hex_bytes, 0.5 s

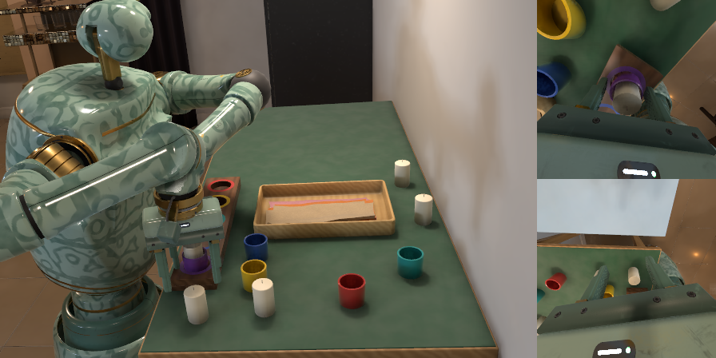R -158 500 700, -1 100 -1, -98 -1 -20, 64. L -198 621 938, 0 100 0, -96 0 -26, 64. Base. Camera 1467, -3 44 90, 100 8 0

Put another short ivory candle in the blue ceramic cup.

80080080080080080069F8037F96A08008008006A1800800800
